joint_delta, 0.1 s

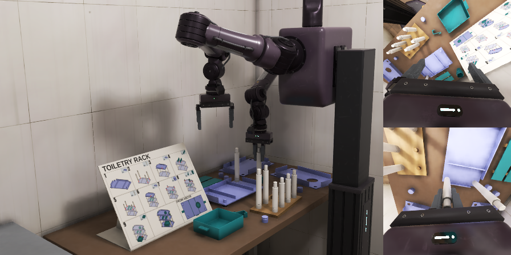R joints 87 29 -126 114 -56 -17 -109, 335 -116 149, 0 0 -100, 98 17 0, 21. L joints 122 55 -120 135 -75 10 122, 344 202 352, -1 0 -100, 71 71 -1, 110. Torso joints 876. Base. Camera -598 1539 685, 61 -77 -20, -79 -62 -3

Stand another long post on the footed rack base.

R499499500501500499501479 B500500500
